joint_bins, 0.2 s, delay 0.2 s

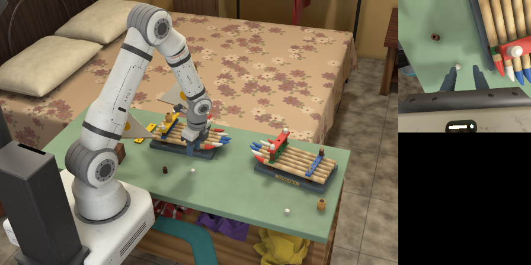R joints 14 35 124 27 24 -122, 484 -60 90, 3 18 -98, 99 -11 1, 34. Torso joints 568. Camera -648 -779 1154, 69 42 -59, 48 -87 -6

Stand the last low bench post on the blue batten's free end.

118 131 136 141 123 104 79 128
